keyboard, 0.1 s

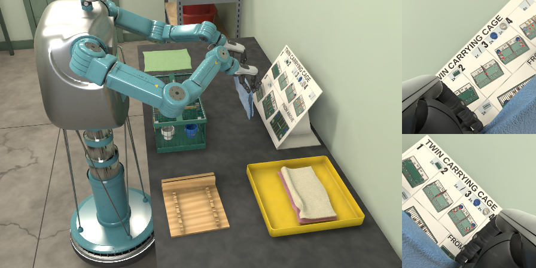R 199 838 1409, 23 97 5, 95 -24 18, 0, tips 15 35 125, 21 50 126, 4 51 124. L 168 839 1602, 24 97 3, -96 24 -12, 0, tips 16 -33 124, 21 -48 125, 5 -46 125. Base. Camera 1855, 0 60 80, 100 1 0

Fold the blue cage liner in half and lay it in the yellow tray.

R> x1 B -1 -32 -0.1
